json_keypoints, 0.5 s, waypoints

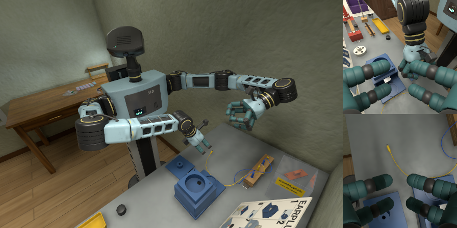R 415 117 145, 6 47 -88, 99 -13 -1, 16, tips 19 -16 109, 19 16 109, -19 16 109, -19 -16 109. L 513 152 328, -42 -78 -46, -88 47 0, 22, tips 19 19 109, 19 -19 109, -19 -19 109, -19 19 109. Base. Camera 790 -281 697, -70 45 -55, 59 81 -8
{"right": {"points": [407.8, 61.2, 250.5, 396.6, 119.7, 144.8, 432.5, 115.0, 144.6], "thumb": [18.6, -16.3, 109.3], "index": [18.6, 16.1, 109.3], "middle": [-18.6, 15.9, 109.5], "ring": [-18.6, -16.1, 109.0]}, "left": {"points": [563.4, 246.0, 383.2, 494.3, 162.4, 327.6, 531.3, 142.5, 327.6], "thumb": [18.6, 19.2, 109.2], "index": [18.6, -19.1, 109.1], "middle": [-18.6, -19.2, 109.3], "ring": [-18.6, 19.3, 109.1]}, "base": [0.0, 0.0, 0.000]}

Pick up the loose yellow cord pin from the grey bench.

{"right": {"points": [415.4, 124.1, 213.7, 383.7, 176.6, 109.0, 418.6, 185.2, 108.9], "thumb": [18.6, -15.7, 109.5], "index": [18.6, 16.2, 109.2], "middle": [-18.6, 15.9, 109.4], "ring": [-18.6, -15.7, 109.3]}, "left": {"points": [563.3, 246.4, 383.1, 494.1, 162.9, 327.5, 531.3, 142.7, 327.5], "thumb": [18.6, 18.8, 109.0], "index": [18.6, -19.1, 109.0], "middle": [-18.6, -19.7, 109.1], "ring": [-18.6, 19.9, 108.8]}, "base": [-0.1, 0.2, -0.001]}
